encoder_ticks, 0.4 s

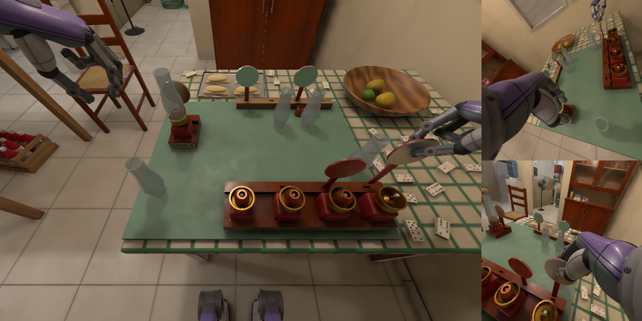R joints 112 113 -84 129 110 -40 8, 380 -333 223, 7 43 -90, 99 10 12, 0, tips 15 40 124, 24 54 125, 7 51 125, -10 43 56. L joints 127 77 -74 116 110 -73 -13, 439 239 304, 0 0 -100, -57 82 0, 24, tips 14 -27 124, 24 -66 125, 6 -66 125, -10 -40 66. Torso joints 376. Base. Head 0 56. Camera 174 0 483, 57 0 -82, 0 -100 0
3325,3336,1094,3516,3304,1595,2137,0,15,40,124,24,54,125,7,51,125,-10,43,56,3494,2926,1208,3372,3303,1212,1898,24,14,-27,124,24,-66,125,6,-66,125,-10,-40,66,376,0,0,2048,2047,2680

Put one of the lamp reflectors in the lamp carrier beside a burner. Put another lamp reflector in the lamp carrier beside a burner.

3320,3342,1082,3520,3306,1611,2122,0,14,51,120,23,51,124,6,44,122,-10,43,56,3503,2923,1213,3369,3307,1204,1901,24,14,-27,125,24,-66,125,6,-66,125,-10,-40,66,370,0,0,2048,2047,2679
